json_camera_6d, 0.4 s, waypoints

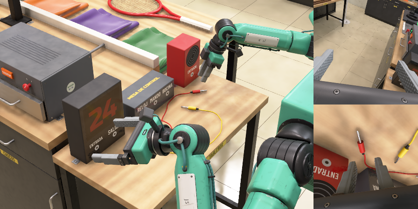R 179 -111 1969, -36 79 50, 19 59 -79, 31. L -112 83 1183, -88 3 47, 35 -64 69, 110. Base. Camera 2040, -2 -80 -60
{"right": {"position": [0.179, -0.111, 1.969], "rotation": [0.911, 0.189, 0.366, 0.193, 0.588, -0.786], "gripper": 0.031}, "left": {"position": [-0.112, 0.083, 1.183], "rotation": [-0.323, -0.768, -0.553, 0.348, -0.640, 0.685], "gripper": 0.110}, "base": [0.000, 0.000, 0.000]}

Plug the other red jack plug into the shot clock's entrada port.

{"right": {"position": [0.196, -0.101, 1.990], "rotation": [0.912, 0.261, 0.316, 0.107, 0.593, -0.798], "gripper": 0.031}, "left": {"position": [-0.113, 0.084, 1.183], "rotation": [-0.323, -0.768, -0.553, 0.348, -0.640, 0.685], "gripper": 0.110}, "base": [0.000, 0.000, 0.000]}
